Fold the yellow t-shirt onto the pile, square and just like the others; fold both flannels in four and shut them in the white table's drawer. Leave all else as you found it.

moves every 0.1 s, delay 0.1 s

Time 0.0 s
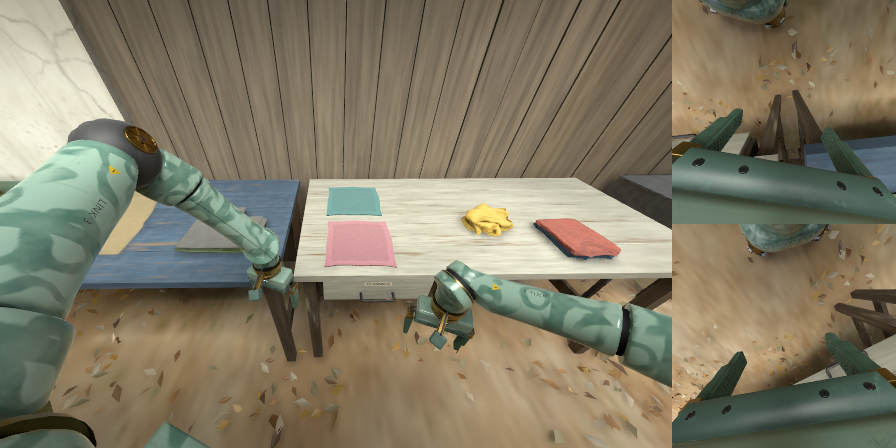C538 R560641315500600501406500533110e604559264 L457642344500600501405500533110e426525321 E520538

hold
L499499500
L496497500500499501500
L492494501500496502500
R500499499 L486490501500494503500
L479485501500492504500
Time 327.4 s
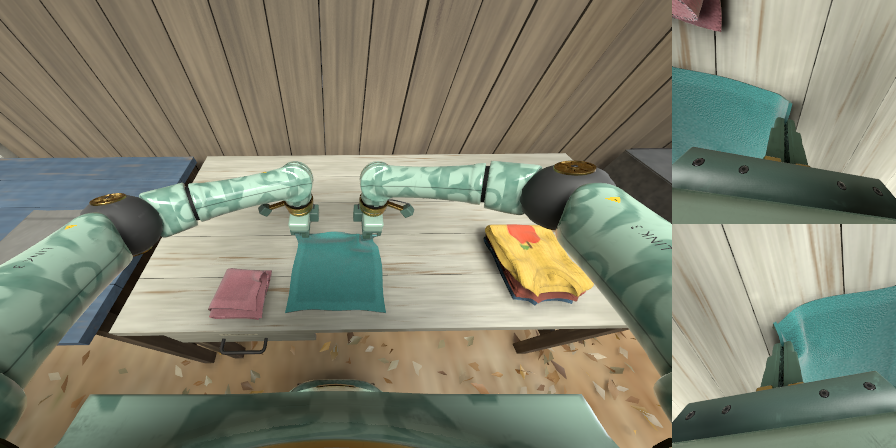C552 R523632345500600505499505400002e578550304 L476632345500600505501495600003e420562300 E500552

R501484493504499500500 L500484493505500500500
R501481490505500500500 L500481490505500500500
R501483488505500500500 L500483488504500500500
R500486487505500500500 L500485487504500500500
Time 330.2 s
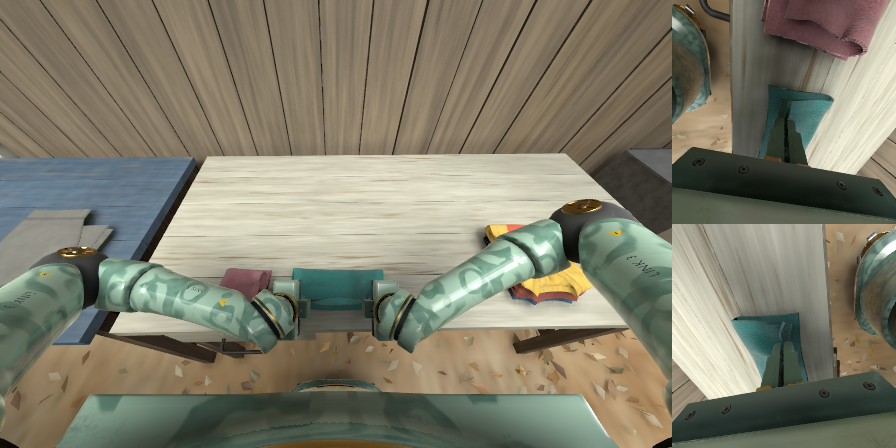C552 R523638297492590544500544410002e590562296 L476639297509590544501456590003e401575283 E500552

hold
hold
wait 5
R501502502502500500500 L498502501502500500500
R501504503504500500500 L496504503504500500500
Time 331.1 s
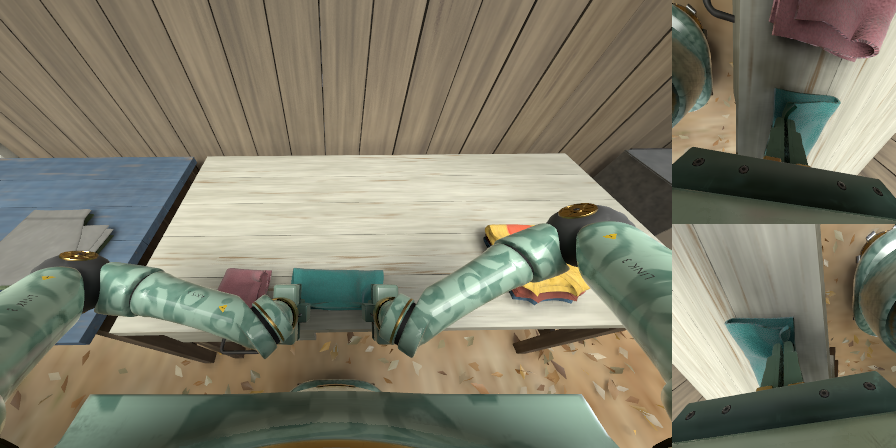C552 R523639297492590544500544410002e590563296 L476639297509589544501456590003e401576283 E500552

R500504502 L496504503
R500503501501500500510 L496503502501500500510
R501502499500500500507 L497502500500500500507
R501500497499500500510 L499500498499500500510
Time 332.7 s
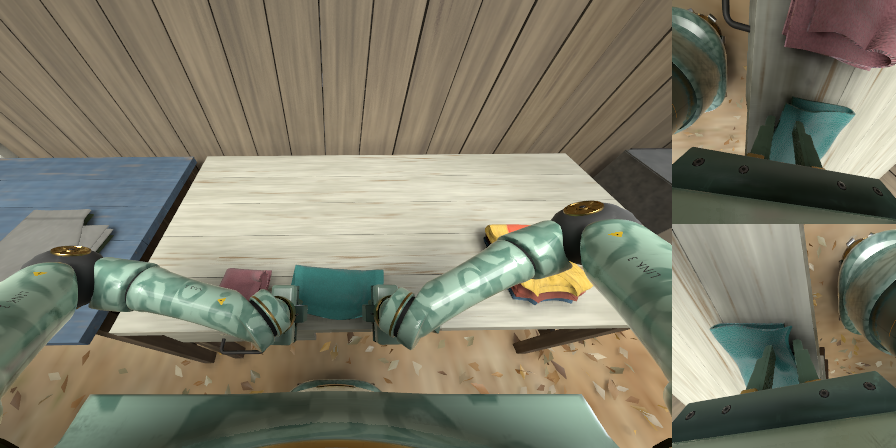C552 R524640293491594533500533406026e591561296 L474641293509594534501466594029e400573284 E500552

R502488494497500500500 L498488495496500500500
R504486497496500500500 L497486498496500500500
R508484500495500500500 L495483501496500500500
R513483502495500500503 L492482502496500500503
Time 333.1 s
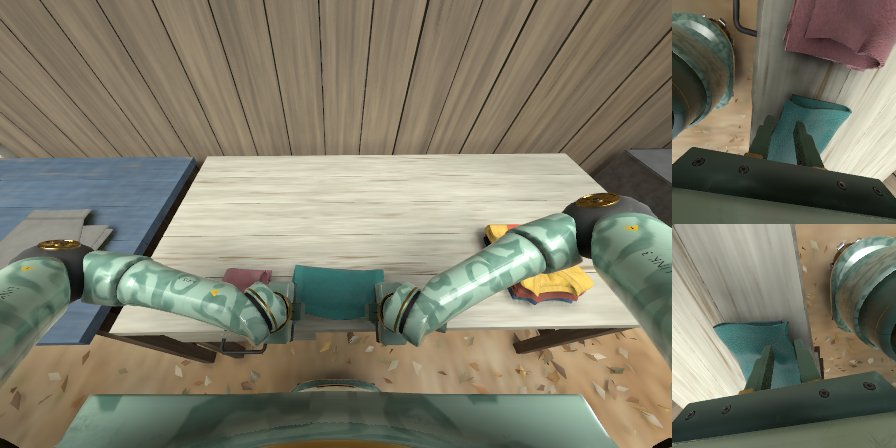C552 R525636292491595529500529404029e593558296 L474636292509595529501471596029e399571285 E500552

R517483503496500500500 L490483503496500501500
R519483503496500500500 L490485503496500501500
R519485504497500499500 L491489503496500500500
R518487504498500499500 L492491504497499500500
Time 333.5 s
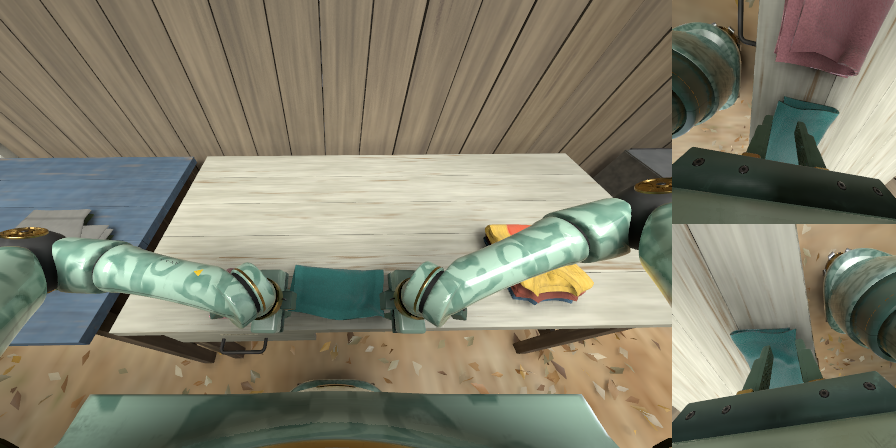C552 R533628293491597522500522403032e604547293 L469629293509597522501478597032e393563285 E500552

R517488503498501500500 L492493504497498500500
R518488503498501500500 L493494503497497500504
R518488504498501500500 L493494503497496499500
R518488504498502499500 L493494504497495499500
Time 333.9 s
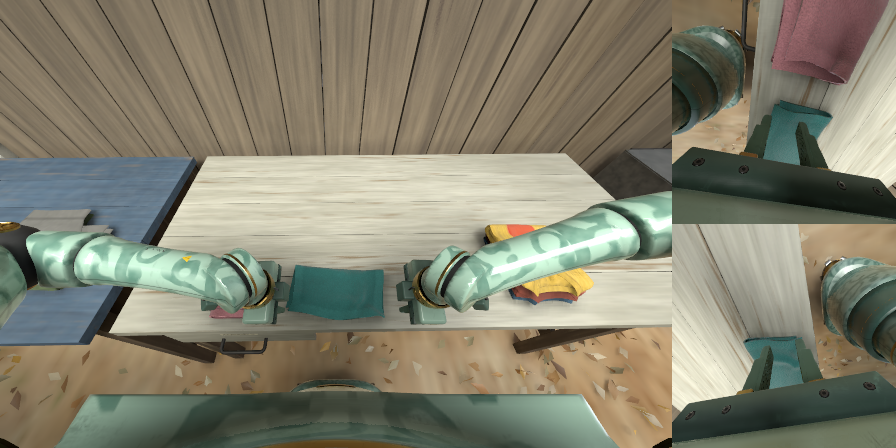C552 R541622295491598519499519402032e612542288 L466626295509598518496482598036e390559284 E500552

R519488504499502499500 L492494504497494499500
R520489504499502499500 L492495503497493499500
R520489504498503500500 L493495503497492499500
R520490505498503500500 L493495504497491499503
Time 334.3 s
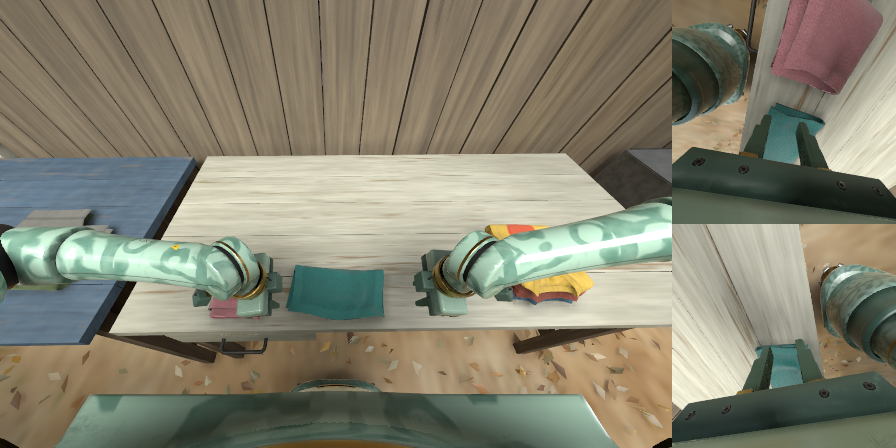C552 R548618296493598518496518402032e618538283 L463624296509598515488486598036e388557283 E500552

R520490505499503499500e515488483 L493496504497490499500
R521490505499504499500 L493496504498489499500
R521490505499504499500 L494496504498489499500
R522491505499504499500 L494497504497488498500
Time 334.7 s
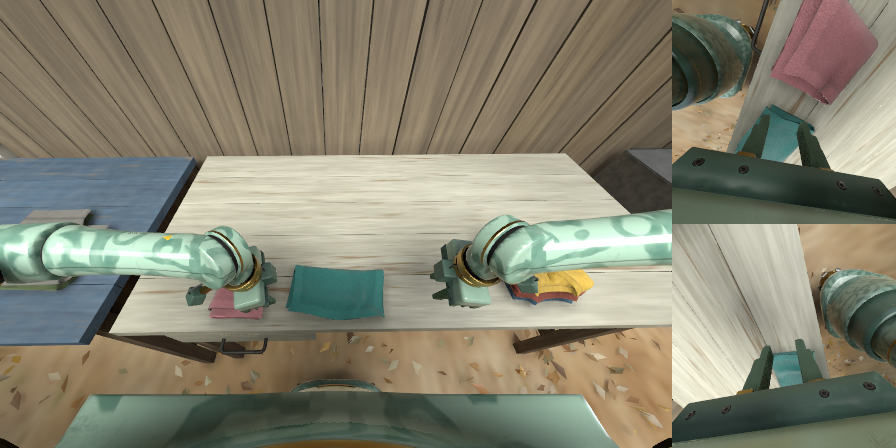C552 R558613299494599516490515402032e626533273 L460622298508599513470490595039e385555282 E500552

R523492505499504499500 L494497505497487498500
R523492505499504499500 L494497505497486498503
R523493505499505498500 L494497504497485499500
R524494506499505498500 L494498504498484499500
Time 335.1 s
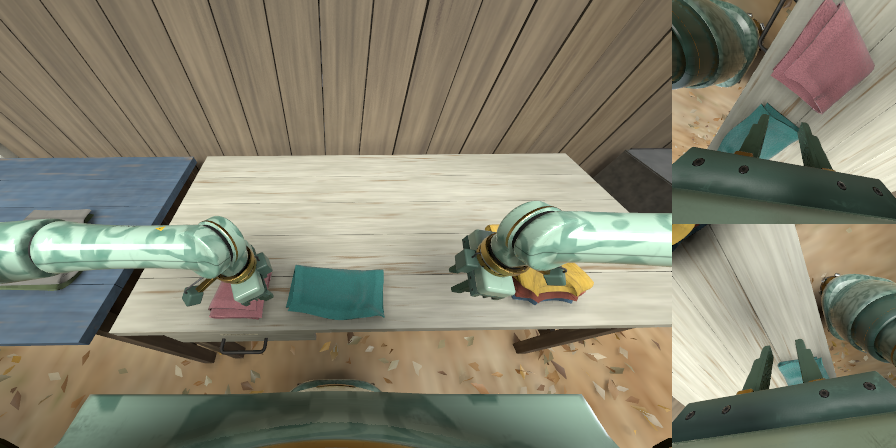C552 R566610301496599515485514402032e630531266 L458621300509599510454495588042e384553281 E500552

R525494506500505499500 L494498505498484498500
R524494506500505499500 L495499505498483498500
R525495506500506498500 L495499505498483498500
R524496506500506498500 L495499505498483499500
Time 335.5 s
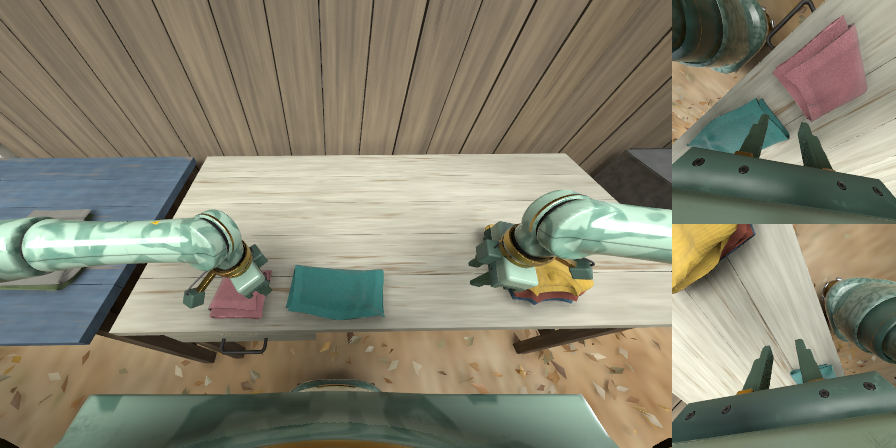C552 R579608304499599514477514404032e634531255 L455620303509599509431499572042e382552279 E500552

R515498503 L497499503499489499500
R506499501500501500500
hold
hold
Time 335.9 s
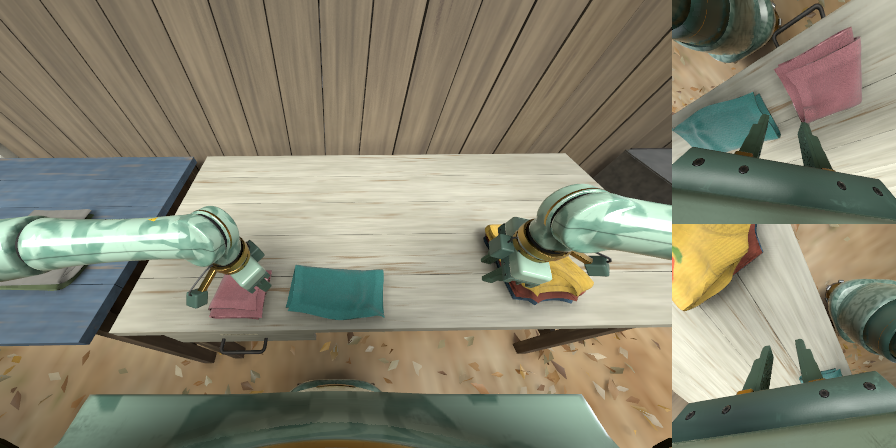C552 R582607304500599514474514404032e635532252 L454620304509599509424501565042e382552279 E500552

hold
hold
L507504502498494499500
L514508505495487497500
L517510506494485496500
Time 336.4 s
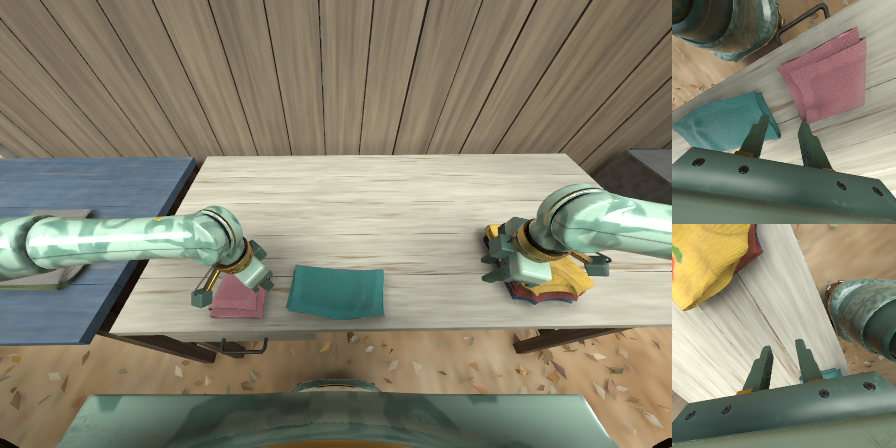C552 R582607304500599514474514404032e635532253 L457621304509599508420503560042e383553280 E500552

L516510505495486496500
L514511505496487497500
L513511504496487497503
L512511504496488497500
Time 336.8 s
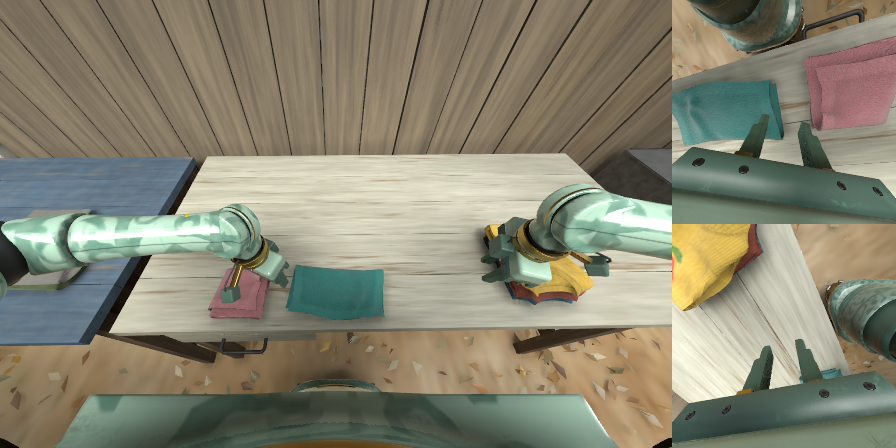C552 R582607304500599514474514404032e635532253 L463626307513599502410511542042e388556284 E500552

L511512504497488497500
L509513503497489498500
L509513503498490498500
L508514502498490497500
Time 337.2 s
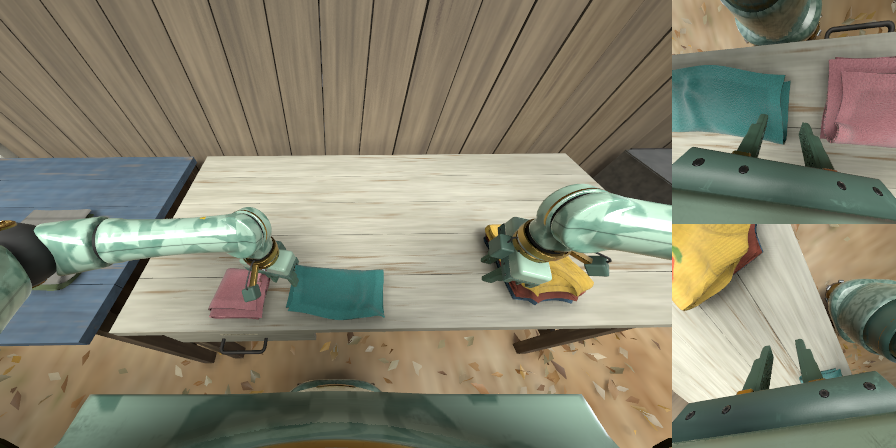C552 R582607304500599514474514404032e635532252 L468632309516599500404516523045e393561286 E500552

L507514502498490497500
L505515501499492498500
L504514501499494499500
L502513500
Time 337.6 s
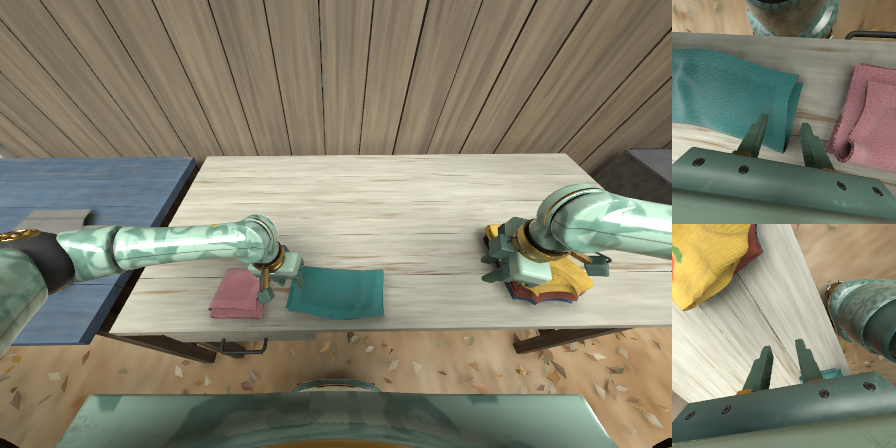C552 R582607304500599514474514404032e635532252 L470639309519598500402519510045e395566285 E500552

L501510500500499499500
L500509499
L500508500
L500506500
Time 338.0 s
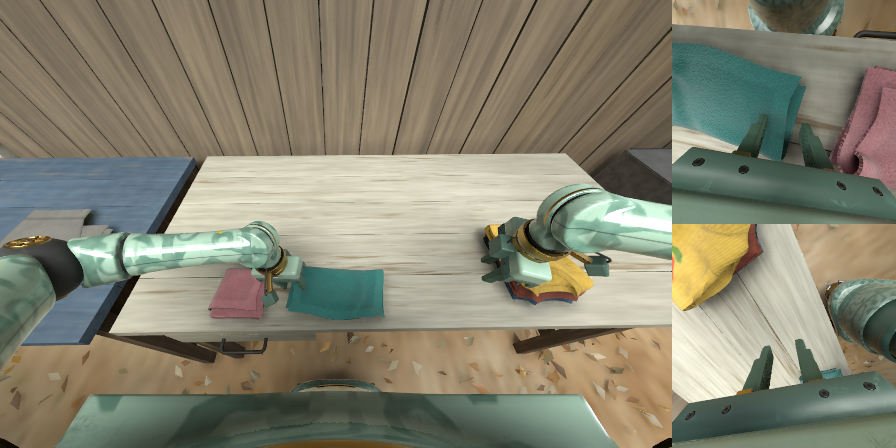C552 R582607304500599514474514404032e635532252 L471643309520598500402520509045e396568284 E500552

L499505500
hold
hold
hold
L501503499500500500494
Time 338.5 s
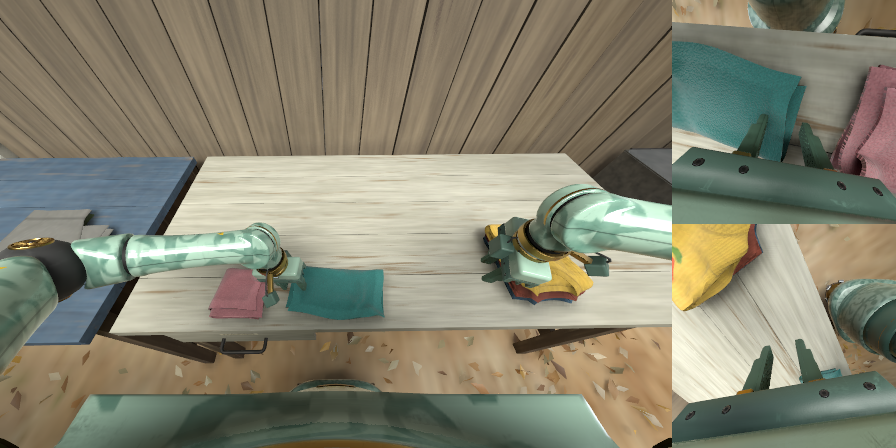C552 R582607304500599514474514404032e635532253 L471644310520598500402520509044e396568284 E500552

L502503499500500500489
L503502499500500499500
R500500500 L503501500500500499490
L504501499500500499490
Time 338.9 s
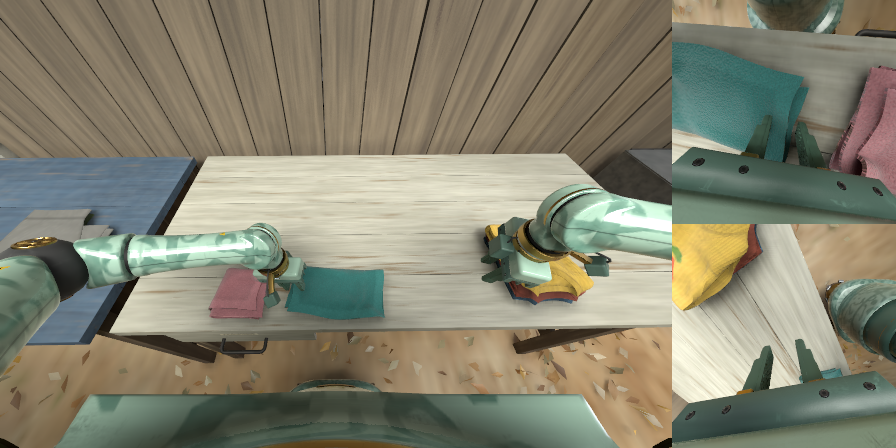C552 R582607304500599514474514404032e635532253 L471644309520598500402520509024e397569284 E500552

L503500499500500499497
L503500499
L503500500501500499492
L503500500
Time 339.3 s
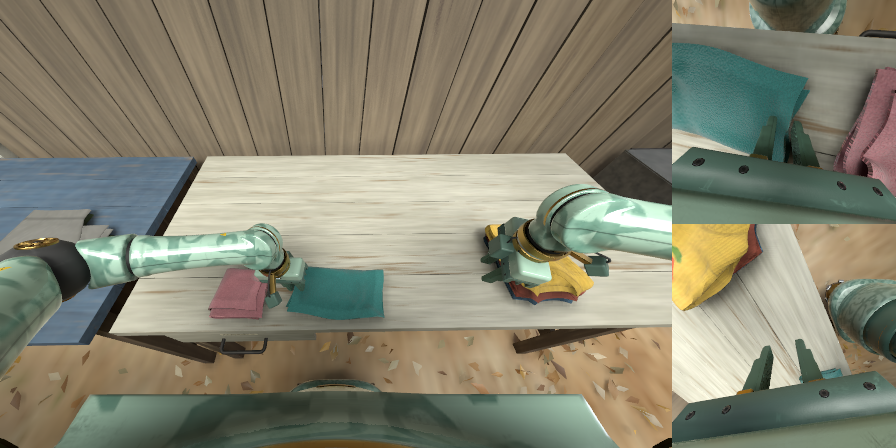C552 R582607304500599514474514404032e635532253 L472644309520598500403520509022e397569284 E500552

L503501499500500499496
L503501499
L503500499500500500496
L503500499500500500500
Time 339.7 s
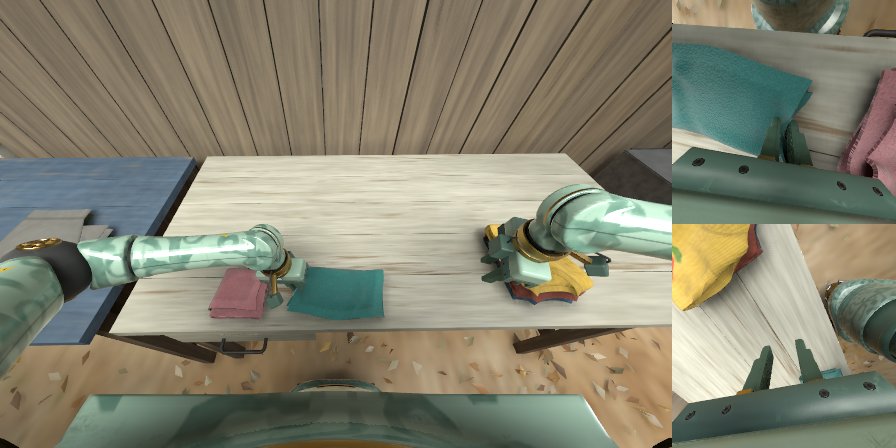C552 R582607304500599514474514404032e635532253 L473644309521598500403521509011e397569284 E500552

L502501499
L502501499500500499500
L503501499
L502501500500500500490
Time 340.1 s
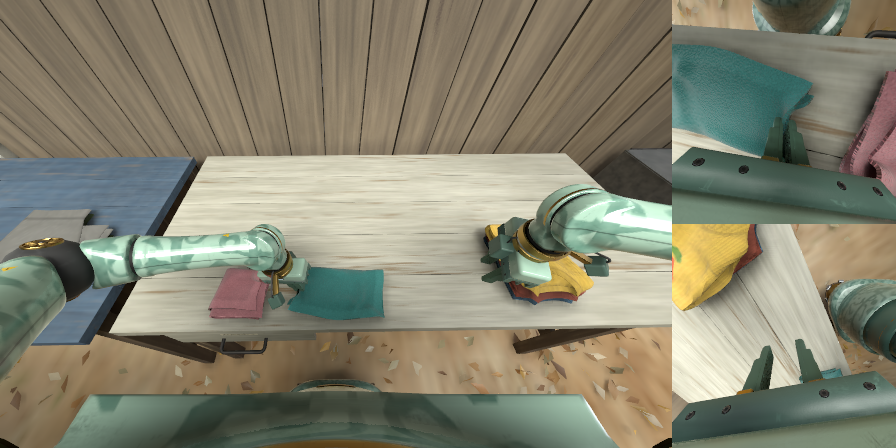C552 R582607304500599514474514404032e635532253 L474644309522598500403522509006e398569285 E500552

hold
hold
hold
L501494500500500501500
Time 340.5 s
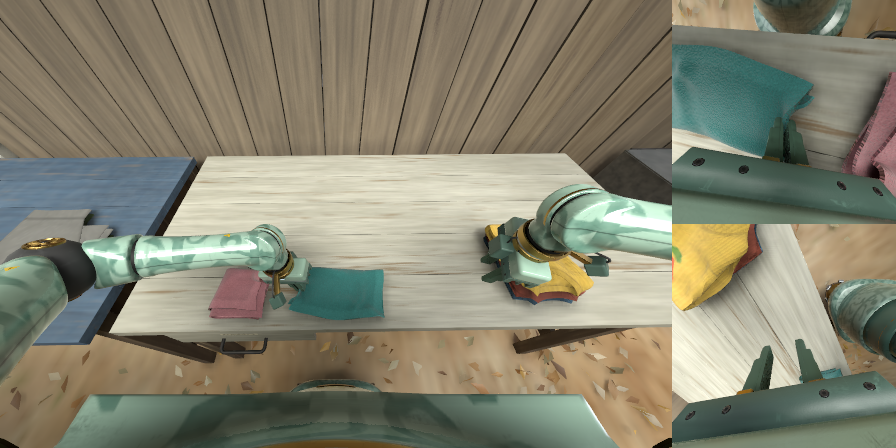C552 R582607304500599514474514404032e635532253 L475644309522598500403522509005e398569285 E500552

L503487500500500503500e505490509
L504483499500500505500
L506482499500500505500
L507483499500500505500
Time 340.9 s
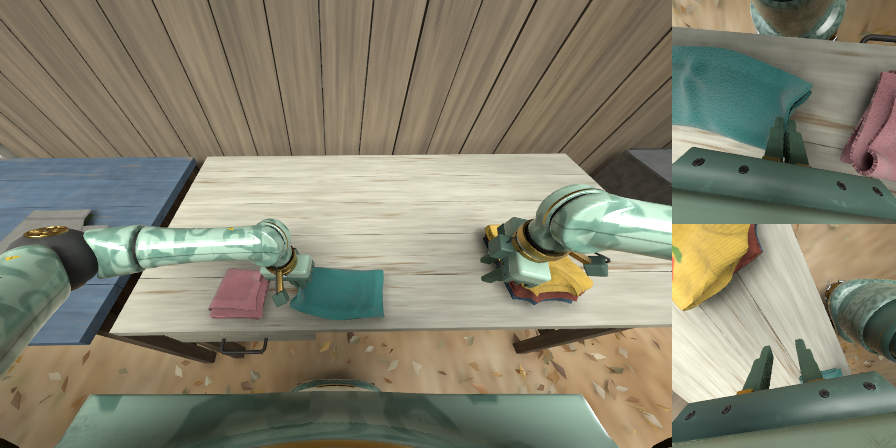C552 R582608304500599514474514404032e635532253 L477638309516599500402516509005e401566289 E500552

L508483500500500505500
L510483499500500505500
L511484499500500504500
L508490499500500503500
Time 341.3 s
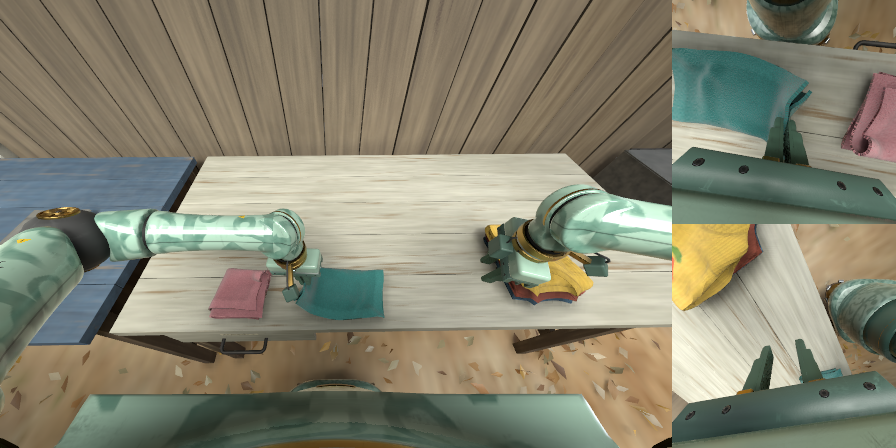C552 R582608304500599514474514404032e635532253 L481631309510600500401510509004e406561294 E500552

hold
hold
L499500500
L501498500
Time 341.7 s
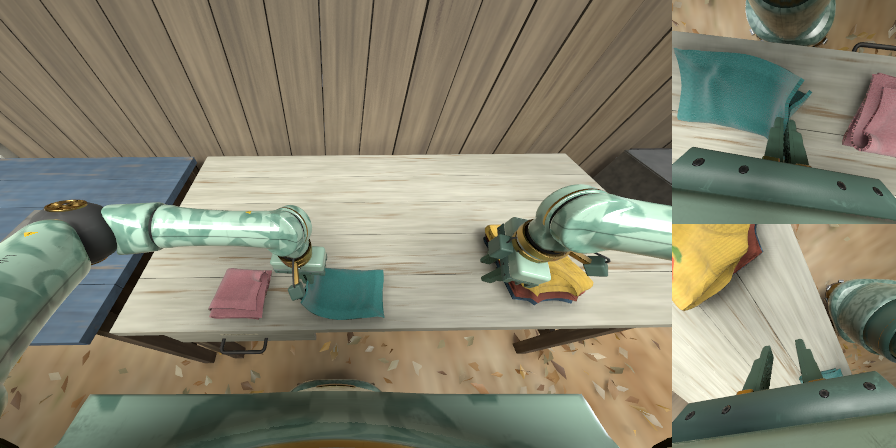C552 R582608304500599514474514404032e635532253 L482630309509600500401508509004e408561295 E500552

L507493499500500503500
L515487499500500506500
L519487499501500508500
L521489498501500508500
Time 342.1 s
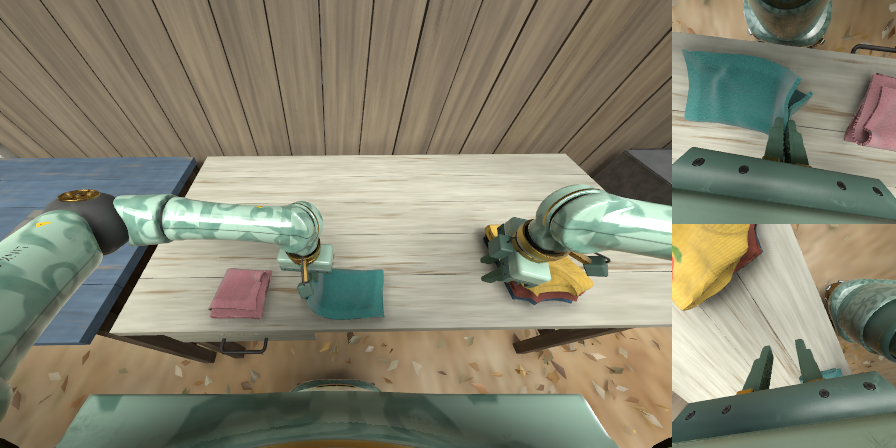C552 R582607304500599514474514404032e635532253 L486626308503600500400503509004e412559298 E500552

L522491498500500507500
L522493498500500507500
L523495498500500507500
L524497499500500507500
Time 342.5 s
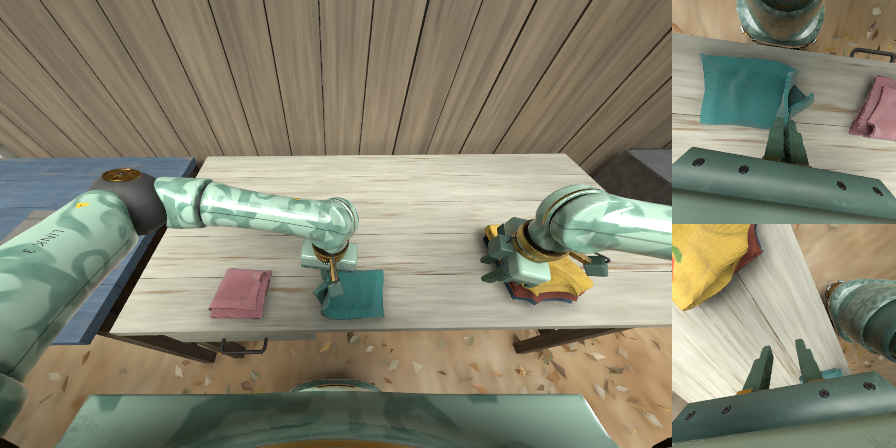C552 R582608304500599514474514404032e635532253 L497623308491600500401491509004e431553305 E500552

L522500499501500507500
L521502498501500507500
L519505498500500507500
L519507498500500506500
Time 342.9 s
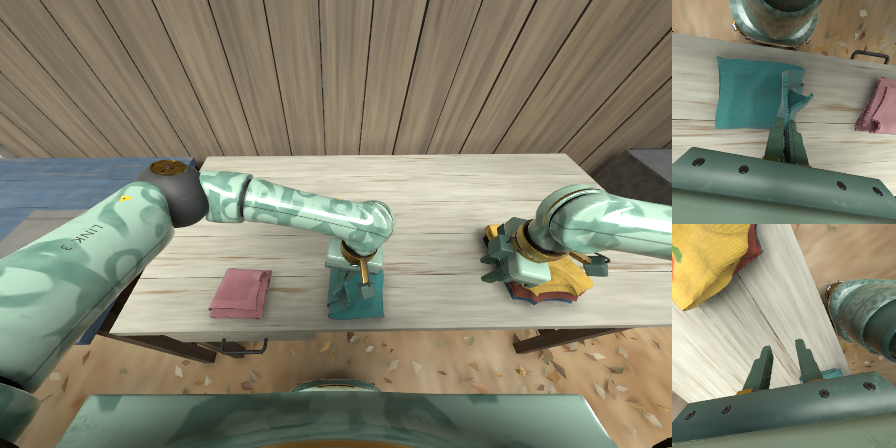C552 R582608304500599514474514404032e635532253 L505623307482598500402482509004e443551306 E500552

L518509498501500506500
L518510498501500506500
L519512499500500505500
L520514499500500505500
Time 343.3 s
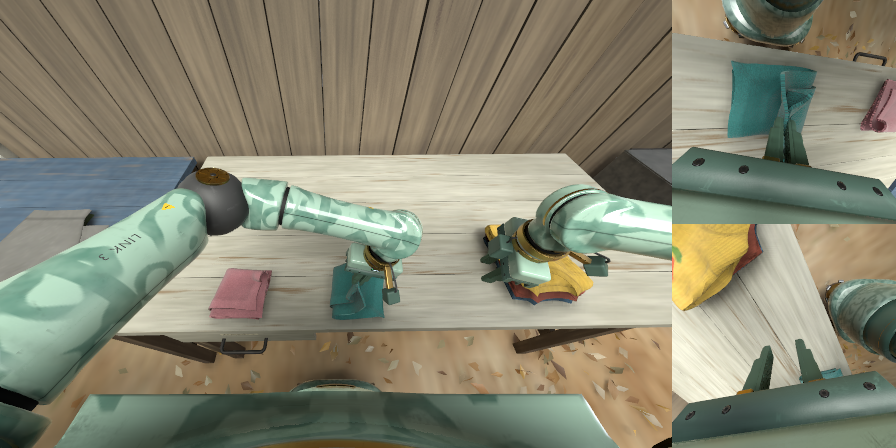C552 R582608304500599514474514404032e635532253 L514628307473596500404473509004e460554302 E500552

L519515499501501505500
L517515498501501504500
L514515498500500503500
L513513499501500503500e520515484
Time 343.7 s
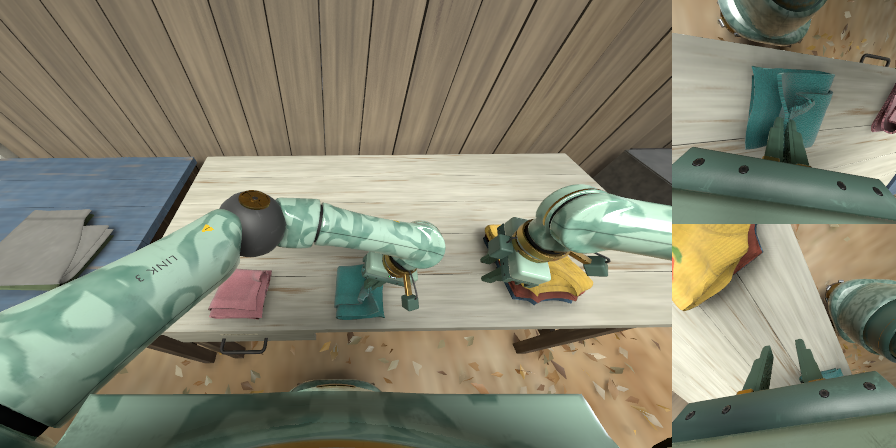C552 R582608304500599514474514404032e635532253 L521635306467594500406467509004e472559296 E500552

L514511500e515526480
L509510500501500501500e509534477
L502507500e503524484
L499503500501500501500e501509494
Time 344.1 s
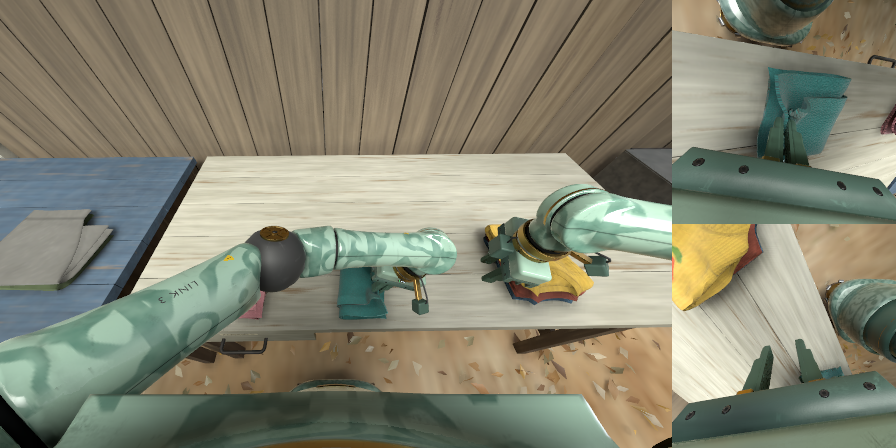C552 R582607304500599514474514404032e635532253 L525639306465594500407465509005e477567289 E500552

Le500502499
hold
hold
L500500499500500500510
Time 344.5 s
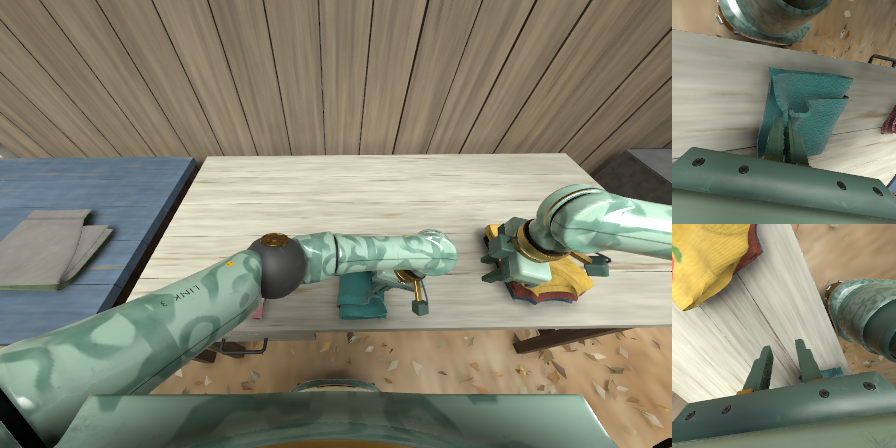C552 R582607304500599514474514404032e635532252 L525640306464593501407464509005e477570287 E500552

L501499500500500499518
L503499500500500498500
L504497500500500497504
L507494499500500495500
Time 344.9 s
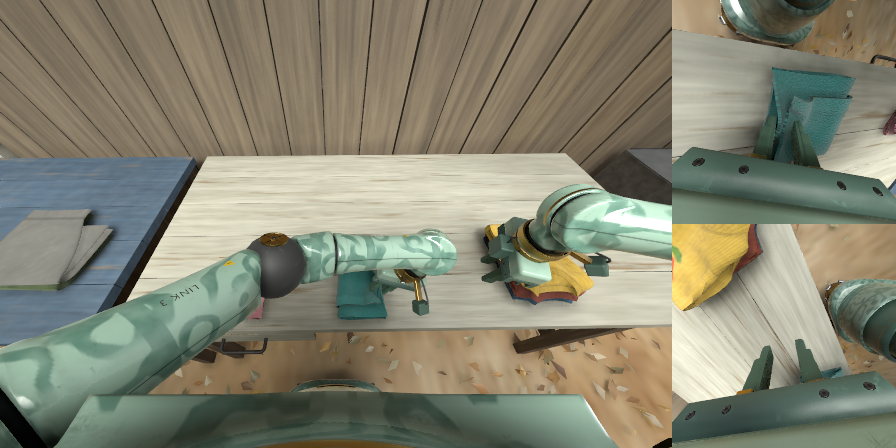C552 R582607304500599514474514404032e635532252 L526639306467594501406467509027e476570288 E500552

L509491500500500493500
L506488501500500492500
L503485502499500492500
L501481502499500492500
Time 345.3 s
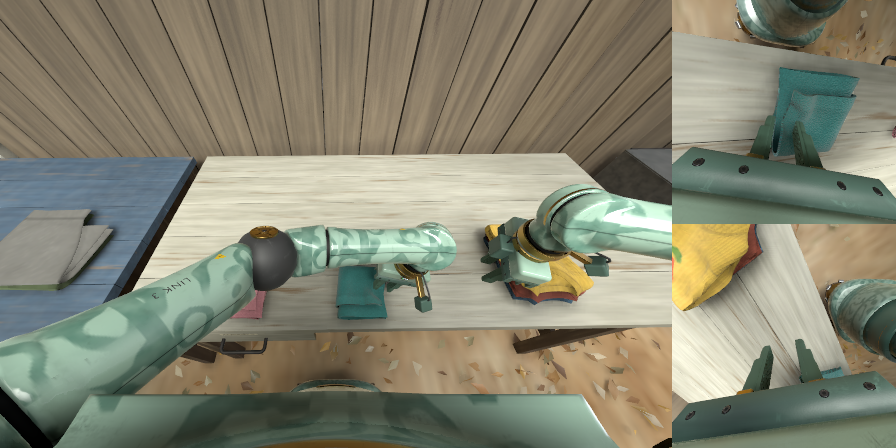C552 R582607304500599514474514404032e635532252 L529635306476597501403476509027e473569290 E500552

L500480503500500493500
L500487502500500495500
hold
L500499499
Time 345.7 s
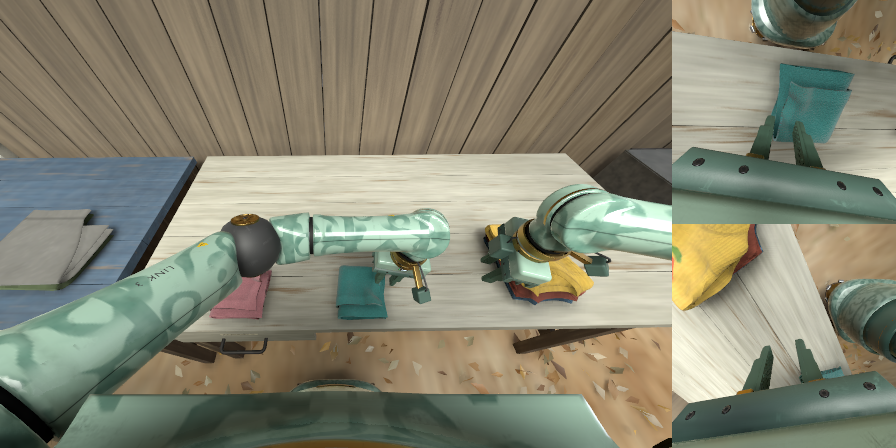C552 R582607304500599514474514404032e635532252 L529629307485599500402485509027e467567294 E500552

hold
hold
B498497500
B494491500
B489485499
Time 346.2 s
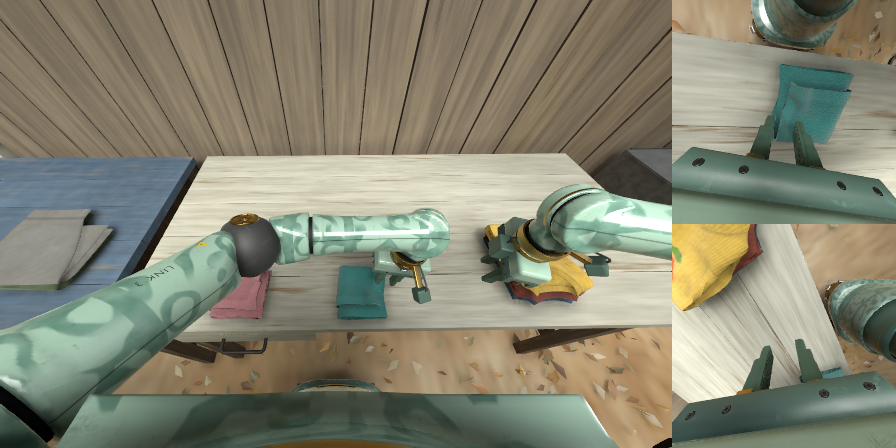C552 R582607304500599514474513404032e636532252 L529629307485599500402485509027e468567293 E500552

B484480499
B481475499
B479471500
B477468499
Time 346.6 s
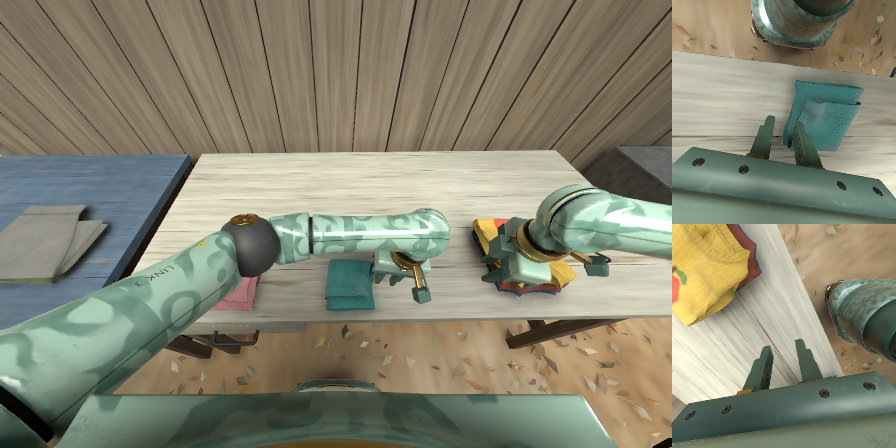C552 R582607304500599514474514404032e635532253 L529629307484599500402485509027e467567294 E500552

B475467499
B475467499
B477469499
B479471499
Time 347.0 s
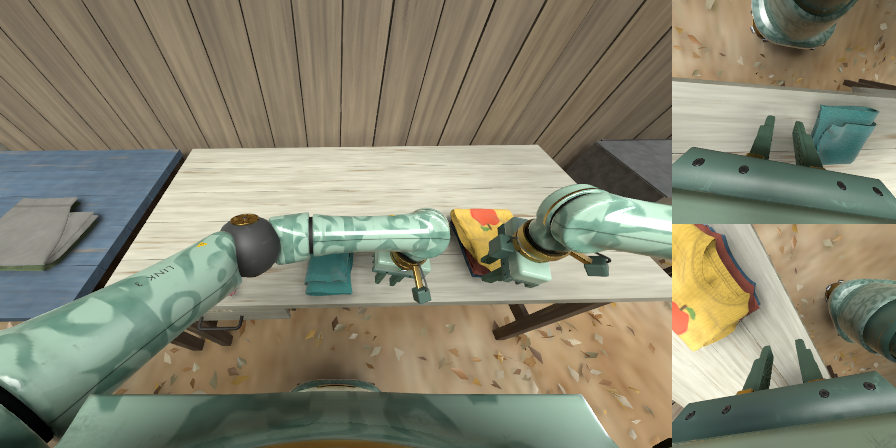C552 R582607304500599514474514404032e635532253 L529629307484599500402484509027e467567295 E500552

B481474499
B484478500
B488483500
B492490500
